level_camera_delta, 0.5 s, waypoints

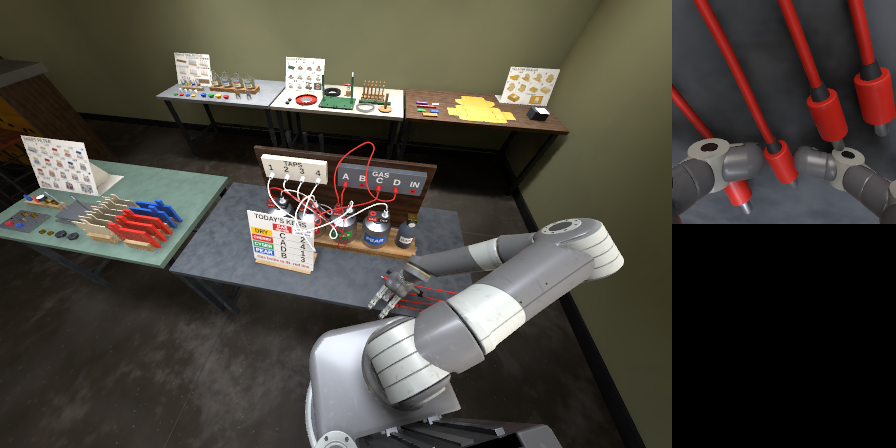R 235 965 415, -19 97 15, -59 0 -80, 19, tips 0 -26 157, 30 125 157, 0 17 160, -30 125 157. Base. Camera 1729, 0 77 64, 100 0 0

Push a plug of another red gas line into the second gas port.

R500503500499500500481t500516493i500491507m500478487r500492507 B500500500
